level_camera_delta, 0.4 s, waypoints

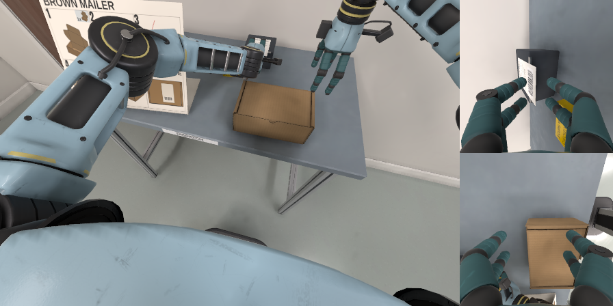R 250 305 420, 0 100 0, -25 0 -97, 90, tips 18 -53 131, 19 53 131, -19 53 131, -19 -53 131. L 98 383 643, 21 44 88, -10 90 -42, 30, tips 19 23 131, 19 -23 131, -19 -23 131, -19 23 131. Base. Head 14 60. Camera 1284, 0 87 50, 100 0 0

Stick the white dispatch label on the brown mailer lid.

R500500500500500500499t500500500i500500500m500500501r500500500 L508501522500499500486t500494500i500508500m500506500r500492500 B500500500
